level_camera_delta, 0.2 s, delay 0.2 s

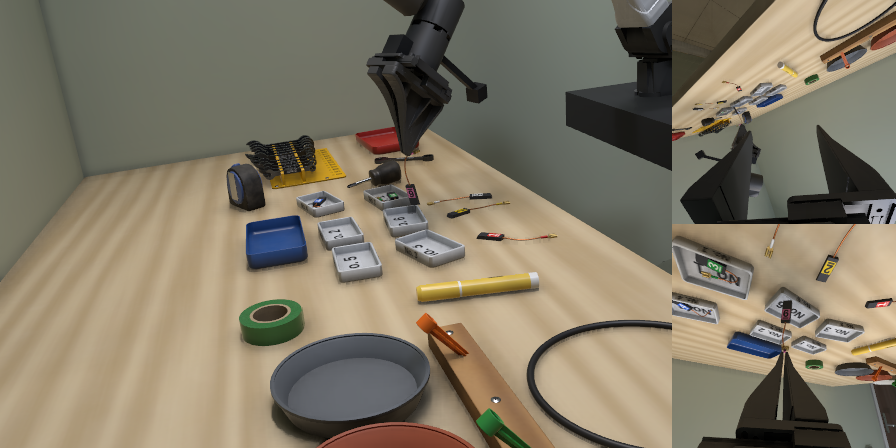R 71 207 893, -50 78 -37, 60 0 -80, 2. L 330 151 614, -87 44 21, -35 -26 -90, 75. Camera 1089, -4 32 95, 99 13 0

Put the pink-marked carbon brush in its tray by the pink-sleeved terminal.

R502534494502515497498 L500500500
